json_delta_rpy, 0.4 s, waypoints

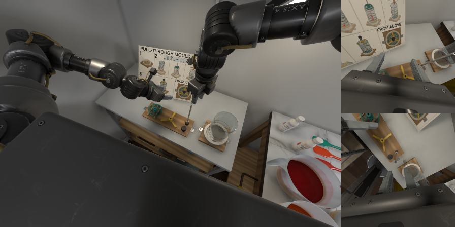R 464 36 281, 2 1 -100, 89 -46 1, 30. L 507 206 200, 63 -40 -67, -53 -85 1, 71. Base. Head 21 59. Camera 114 25 707, 48 19 -86, 36 -93 0

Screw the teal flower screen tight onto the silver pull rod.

{"right": {"position": {"x": 5.9, "y": 20.2, "z": -21.5}, "rotation": {"roll": -0.5, "pitch": 1.2, "yaw": 4.4}}, "left": {"position": {"x": -54.6, "y": 74.4, "z": -40.7}, "rotation": {"roll": -1.9, "pitch": -3.5, "yaw": -1.6}, "grip": 0.50}, "head": {"pan": 0.1, "tilt": -0.1}}
